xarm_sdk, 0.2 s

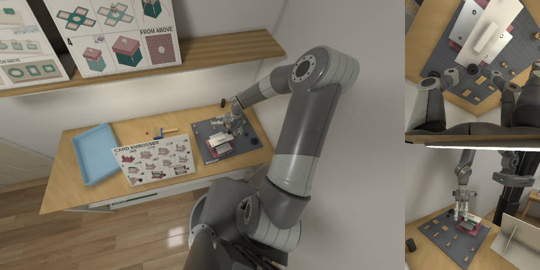R 531 179 151, 0 1 -100, 26 97 1, 37, tips 0 -31 175, 30 124 157, 0 29 178, -30 125 157. Base. Head 20 61. Camera 2 179 977, 46 17 -87, 35 -94 0
arm.set_servo_cartesian([531.4, 178.9, 151.1, 179.5, 0.1, 165.1])
arm.set_gripper_position(205)
arm.move_thumb(0.0, -31.0, 175.4)
arm.move_index(30.3, 124.4, 157.2)
arm.move_middle(0.0, 29.0, 177.6)
arm.move_ring(-30.3, 124.5, 157.1)
base.move(0.0, 0.0, 0.0)
head.move(20.2, 60.6)

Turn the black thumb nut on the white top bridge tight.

arm.set_servo_cartesian([531.3, 178.9, 145.2, 179.5, 0.1, 193.1])
arm.set_gripper_position(206)
arm.move_thumb(0.0, -31.2, 175.4)
arm.move_index(30.3, 124.5, 157.1)
arm.move_middle(0.0, 29.1, 177.5)
arm.move_ring(-30.3, 124.9, 156.7)
